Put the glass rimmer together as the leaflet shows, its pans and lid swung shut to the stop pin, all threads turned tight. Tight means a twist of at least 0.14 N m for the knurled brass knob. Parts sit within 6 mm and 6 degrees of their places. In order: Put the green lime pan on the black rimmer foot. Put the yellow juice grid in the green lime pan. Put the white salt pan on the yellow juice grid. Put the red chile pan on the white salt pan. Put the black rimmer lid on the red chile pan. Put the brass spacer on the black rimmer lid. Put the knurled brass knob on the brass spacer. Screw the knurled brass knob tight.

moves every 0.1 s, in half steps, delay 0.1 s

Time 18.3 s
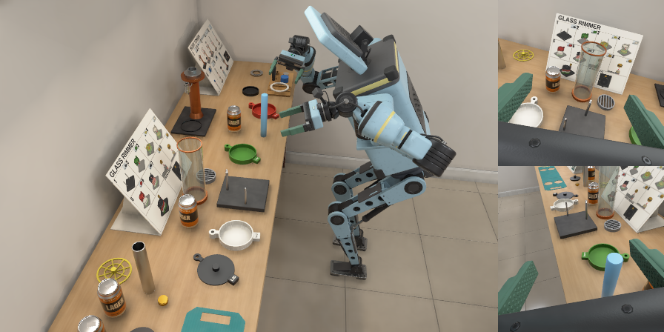C539 R540717668460536416408483536110e586762746 L529694543406534500501505600110e645698506

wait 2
B500503499
B500506499
B500508498
B500510498
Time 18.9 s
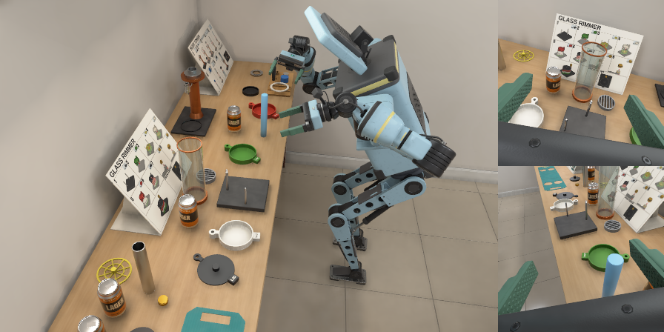C539 R540717667460536416408483536110e586762745 L529694542406534500502505600110e644698505

B499513497
B499516496
B499519495
B500521495
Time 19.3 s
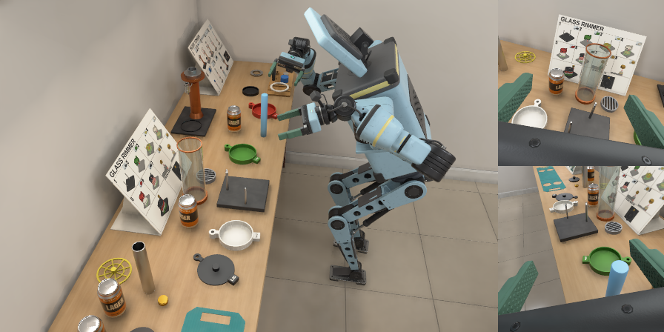C539 R539717662459536416409483537110e586762740 L527694537406534501503505600110e642698500

B500523495
B499524494
B499526493
B499529493
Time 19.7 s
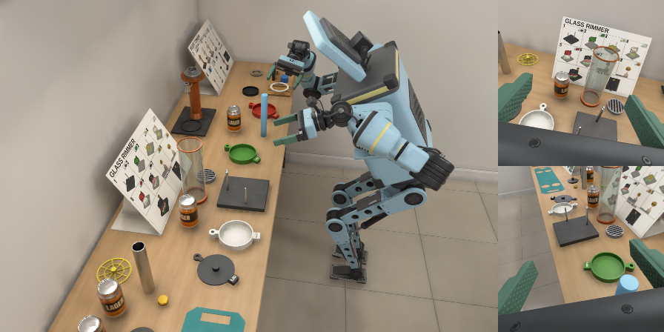C539 R537717654458536417409483539110e586762732 L523694529406535502504505600110e638698490

B499531493
B499533493
B499534492
B499535491
